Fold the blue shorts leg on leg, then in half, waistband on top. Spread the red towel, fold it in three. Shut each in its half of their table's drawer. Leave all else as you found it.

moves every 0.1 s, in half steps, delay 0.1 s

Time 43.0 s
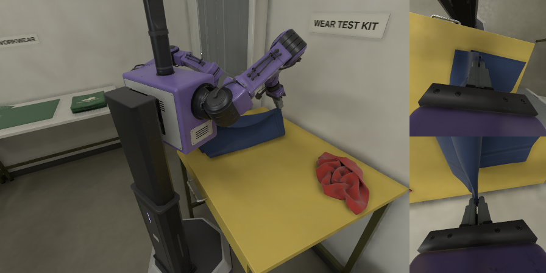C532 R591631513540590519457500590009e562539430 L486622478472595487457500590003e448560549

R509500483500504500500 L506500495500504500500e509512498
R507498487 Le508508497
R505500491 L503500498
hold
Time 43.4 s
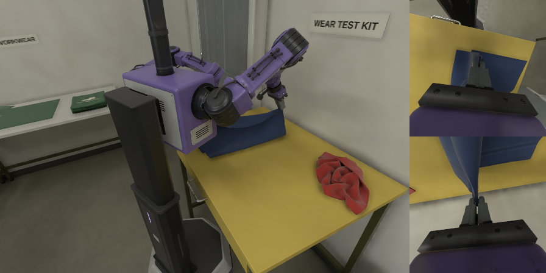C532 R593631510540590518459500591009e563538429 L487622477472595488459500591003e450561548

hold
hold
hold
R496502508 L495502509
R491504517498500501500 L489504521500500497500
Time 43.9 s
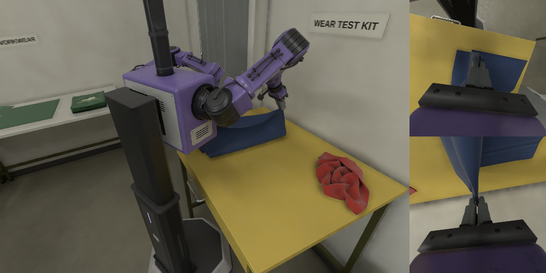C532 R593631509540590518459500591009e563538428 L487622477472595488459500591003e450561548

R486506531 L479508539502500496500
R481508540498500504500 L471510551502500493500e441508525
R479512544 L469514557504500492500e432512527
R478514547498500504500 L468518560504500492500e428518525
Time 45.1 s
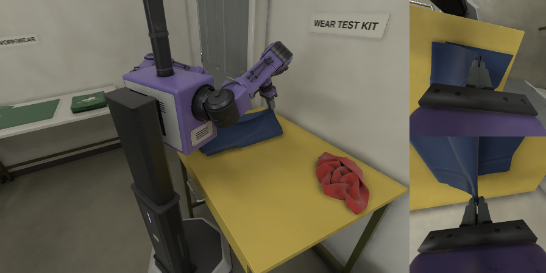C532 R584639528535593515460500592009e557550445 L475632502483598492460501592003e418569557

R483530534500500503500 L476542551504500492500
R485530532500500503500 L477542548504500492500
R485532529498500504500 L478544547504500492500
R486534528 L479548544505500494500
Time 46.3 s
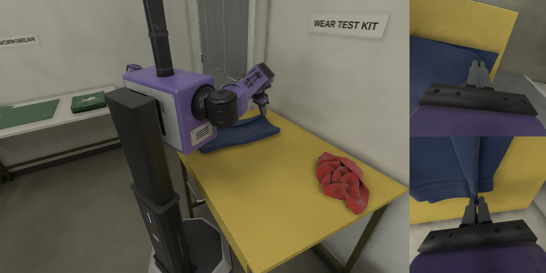C532 R578655542529595512460500592009e548571459 L465655523496600498460500592003e390580552

R500500500
hold
hold
hold
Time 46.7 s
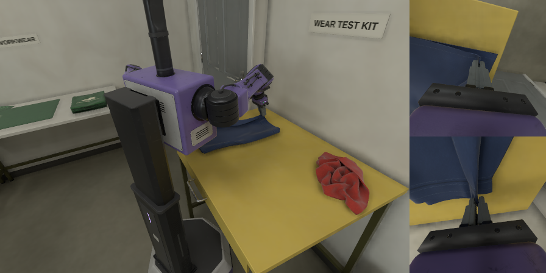C532 R577656543529595512460500592009e547572460 L464657524497600499460500592003e389581552

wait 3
R500502500499500498500 L501502502496500498500
R501502502498498497500 L501504504491500495500
R501506504495498494500 L498506507484500492500
R499506506495498491500 L496508508479500489500
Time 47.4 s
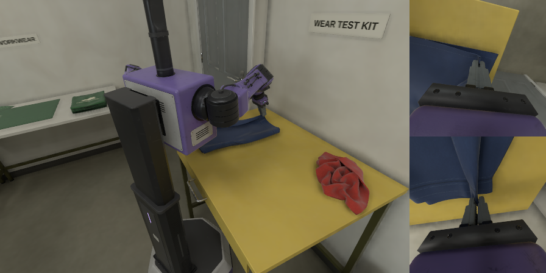C532 R577656543529595512460501592009e547572460 L464657524498600497460502591003e388581552

R498508507494500489500 L495510509475500487500
R499506506496500488500 L496510511473500485500
R499508506493498488500 L496510511475500487500
R502508506495498486500 L497510510475498487500
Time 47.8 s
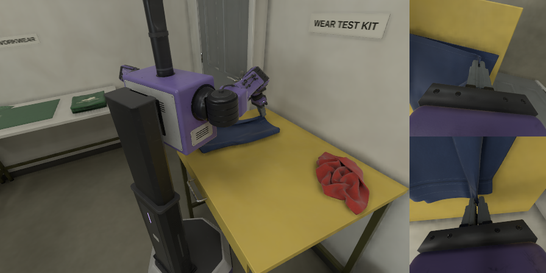C532 R577658544535593509460506591009e543575462 L464659526505598483461518590003e382580549

R499508506493498488500 L497510510475498487500
R501506507496500488500 L496508511475498487500
R499508506494500489500 L496508511475500487500
R501506507496498488500 L495508509472500486500
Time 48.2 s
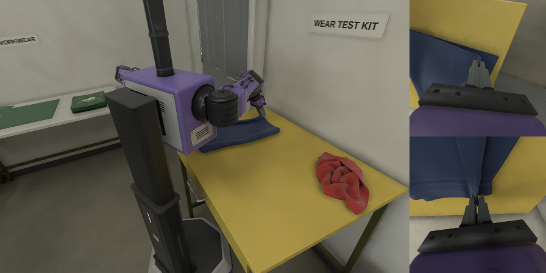C532 R577659545541591506460512591009e539579465 L463660528512594468462534586003e378580546

R501508507493498488500 L495508509472500486500
R501506507496498488500 L496508511475500487500
R499506506495500491500e451552508 L497506510479500489500
R500502503497500492500e454548506 L498504507484500492500
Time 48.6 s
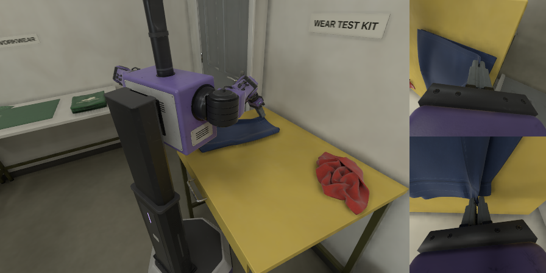C532 R577660546547588503460518590009e533585467 L463662529520587454465550579003e376580545

Re460540504 L500502503489500496500
hold
R502500499500500497500 L500500500
hold
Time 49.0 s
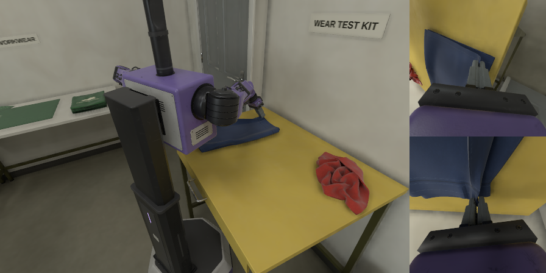C532 R577661546550587502460521589009e527591467 L462662530523582447467557575003e376580545

hold
R500500500
hold
hold
L497500500
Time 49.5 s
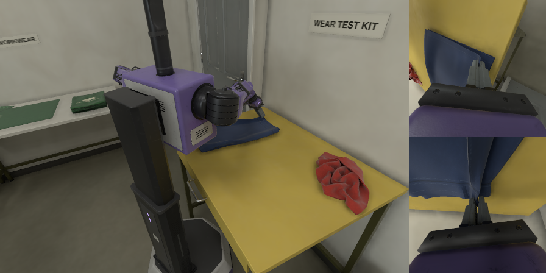C532 R577661546550586502461521590009e527591467 L462662530523582447467557575003e376580545

hold
hold
hold
hold
R500500500500500500515 L498496501500500500519
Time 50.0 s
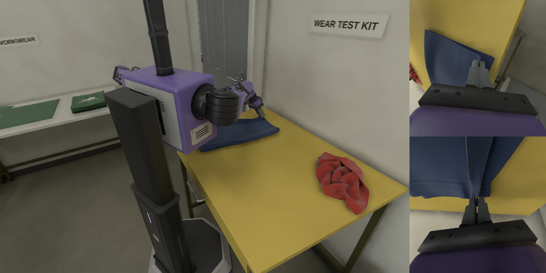C532 R577661546550586502461521590009e527591467 L462662530523582447467557575003e376580545

R500498500500500500535 L500492503500500500540
R500496500 L499490506500500500530
R498494501 L498488507
R497492502 L496488508
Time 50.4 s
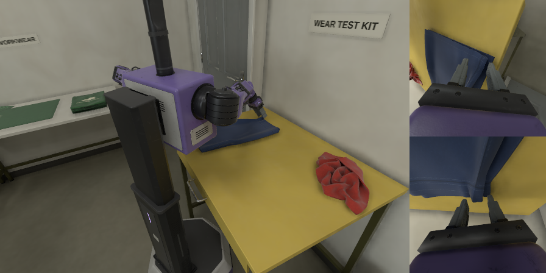C532 R577660546550586502461521590044e527591467 L462661531523582447467557575044e376579545

R494490505e510482500 L496486511
R488486507501498502500e524466499 L495484516504500502500
R485478507505500504500e540442499 L491478525510500503500
R476462506509500505500 L491464530515500506500
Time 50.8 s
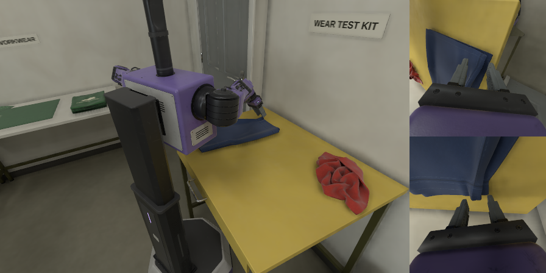C532 R576659547550587502460521589044e528589468 L461659533522583448467556576044e374579544

R473448498512500506500 L492452532521500507500
R473440491512500509500 L495446526526498508500
R475440484510500513500 L502446522531498507500
R477438480509502515500 L509446515533496507500
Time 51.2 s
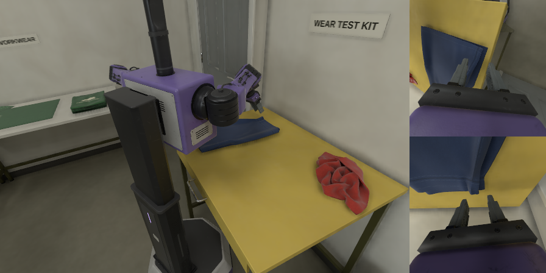C532 R571650547547588508460513591044e537572466 L460651538520589459465545582044e372577542

R480436475508502517500e543420461 L514444515533496507500
R482434471508502517500 L517442515532498505500
R485434468507500515500 L517442515529498505500
R488444471505500514500 L517450512524498504500
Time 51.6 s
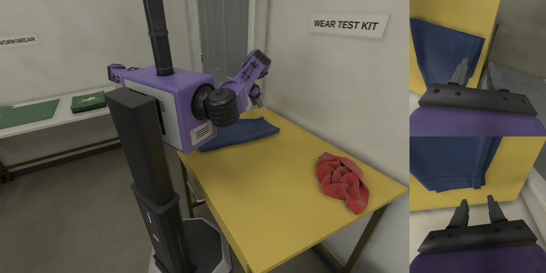C532 R568640543539591513460505591044e544558460 L462641541517596478462527588044e371575541

R490456477505500509500 L512462509518498504500
R495474486 L506478505
hold
L501498502
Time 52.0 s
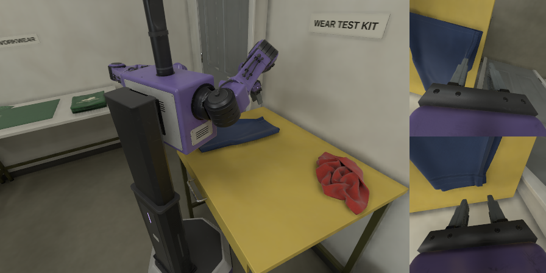C532 R566632539535593516459500591044e548549454 L464635543515598488460517590044e372574542

R500500500498500501500
hold
hold
hold
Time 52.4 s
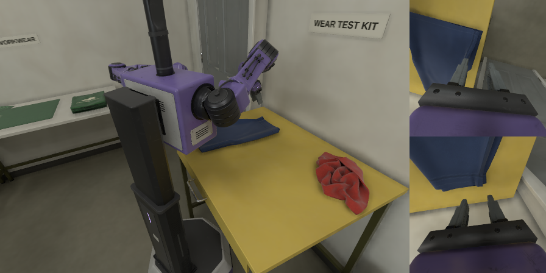C532 R566632539534593515459500591044e548549454 L464635543515598488460517590044e372574543

hold
B502500496
B506500483
L503500500 B512500464
R507502499 B518499447
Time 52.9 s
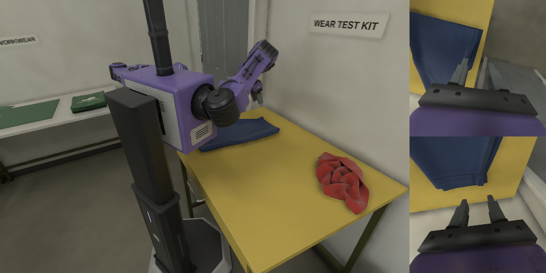C532 R568632538535593514461500592044e549549453 L466635543515598487462518591044e375574544

L510500500 B522499437
R509504498 B523499434
B522499438
B519499447
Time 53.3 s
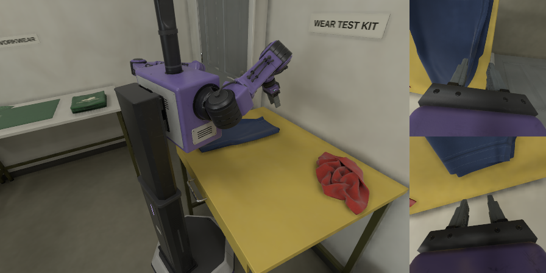C532 R592633522536593508476500597044e558549442 L492635544512598485477518596044e401574561

B513499463
B506500483
R494496502
L491498502
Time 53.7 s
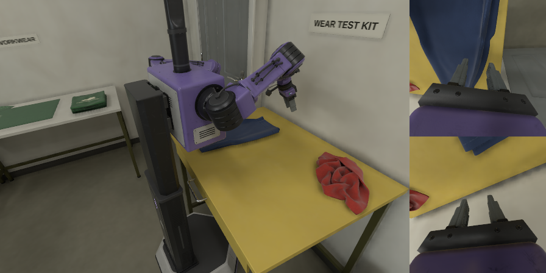C532 R605633509537593504488500599044e562549433 L509635542510598484488517598044e421574569

hold
hold
hold
hold
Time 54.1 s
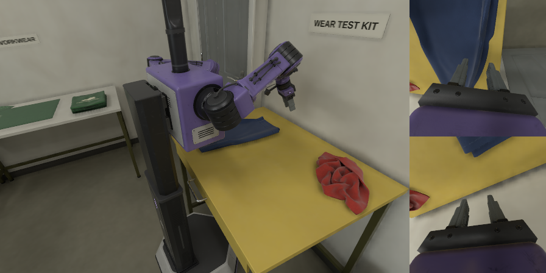C532 R604632510537593504487500599044e562549433 L507635543511598484488518598044e420574569

hold
hold
R496500498500494500504 L507500502500504500504
R492502496498486501500 L518500506502508499500
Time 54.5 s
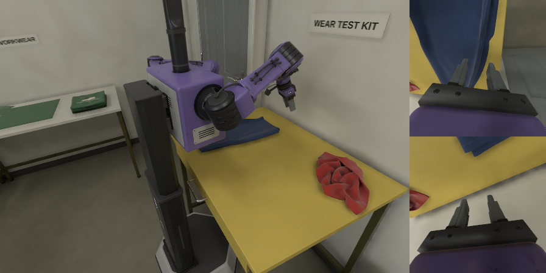C532 R604632510537593504487500599044e562549433 L507635543511598484488517598044e420574569

R488502494498474504500 L530500509502512496500
R482504494496466505500 L540500512502516496500
R479504493496460505500 L544502514502520496500
R478506492496458505500 L547502514504520495500
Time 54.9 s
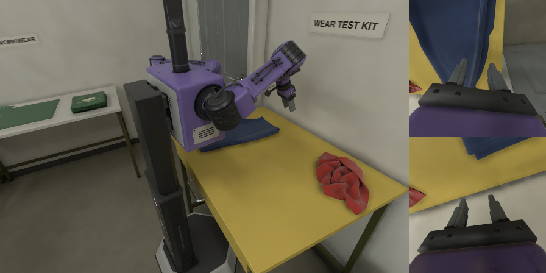C532 R603633509535593508475501597048e564548431 L512635544511598484494517598048e423574570

R478506492496458505500e521504466 L547502514504520495504
R478506492496458505505 L545502513504520495500
R479508493496460505500 L545502513504520495500
R479508493496460505503 L544504511504520495500
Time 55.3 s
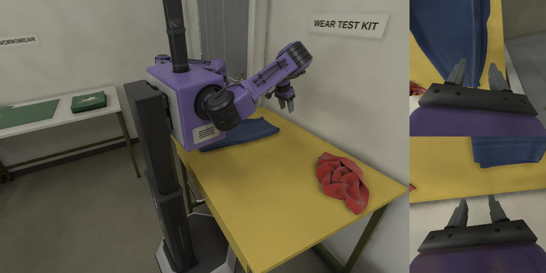C532 R599634508529595514452502588048e567548425 L519635547512598484507515599052e431574572

R481508495496460505500 L544504511502520493500
R481508495496458505500 L543506510502520493500
R482510494496458505500e517520476 L543506510504520495500
R484510495496458505503e517524476 L543506510504520495505
